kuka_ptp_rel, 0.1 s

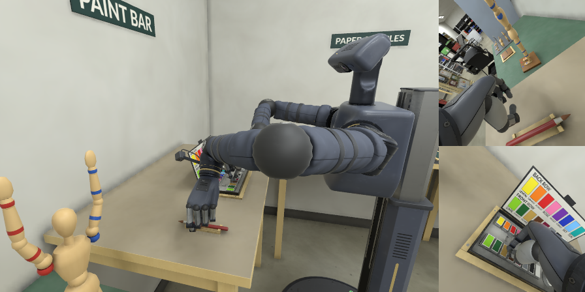R joints 96 15 -100 113 56 -84 98, 472 34 39, -2 0 -100, 100 7 -2, 0, tips 10 41 124, 17 49 125, 6 44 65, -11 42 58, -22 41 52. L joints 112 57 -120 112 74 -108 145, 463 387 49, 0 5 -100, 7 -100 -5, 7, tips 17 -31 106, 18 -62 108, 6 -44 74, -10 -40 66, -21 -39 60. Torso joints 616. Camera 226 866 433, 33 -90 -28, -94 -34 -1

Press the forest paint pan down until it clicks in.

R: SET_thumb({thumb_x -0.4, thumb_y -2.2, thumb_z 0.6})
R: SET_index({index_x -0.5, index_y 2.1, index_z 1.0})
R: SET_middle({middle_x 0.0, middle_y 0.1, middle_z 1.5})
R: SET_ring({ring_x 0.0, ring_y -0.1, ring_z 1.7})
R: SET_little({little_x 0.2, little_y -0.5, little_z 1.3})
L: PTP_REL {A1 0.02, A2 0.02, A3 0.01, A4 0.05, A5 0.01, A6 -0.03, A7 0.03}
L: GRIP(6.4)
